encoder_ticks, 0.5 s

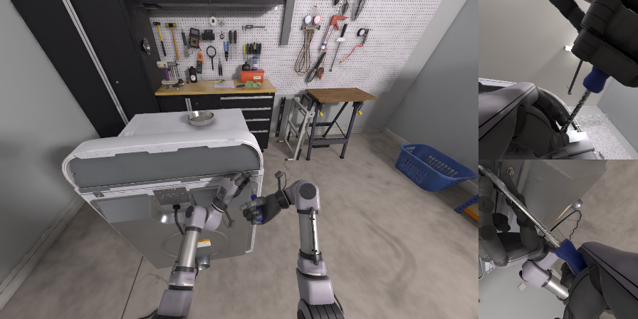R joints 40 -5 90 72 -114 117, 547 3 910, -26 94 21, 6 23 -97, 15, tips -1 10 120, 22 41 65, 5 38 66, -11 33 62, -26 32 58. L joints 34 -8 68 121 -45 -110, 698 -35 904, 70 -71 -4, -3 2 -100, 8, tips 16 -36 125, 22 -62 125, 5 -56 126, -11 -37 59, -27 -36 54. Torso joints 262. Base. Head 0 40. Camera 243 0 1385, 76 0 -64, 0 -100 0
2506,1997,3068,2872,754,3384,15,-1,10,120,22,41,65,5,38,66,-11,33,62,-26,32,58,2435,1959,2825,3427,1541,800,8,16,-36,125,22,-62,125,5,-56,126,-11,-37,59,-27,-36,54,262,0,0,2048,2049,2503

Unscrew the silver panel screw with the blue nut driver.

2463,2011,3127,2893,866,3422,17,-1,10,120,22,43,59,5,40,60,-11,38,60,-27,36,57,2440,1959,2816,3431,1539,795,0,16,-42,123,22,-62,125,5,-53,125,-11,-36,60,-27,-35,55,263,0,0,2048,2049,2503
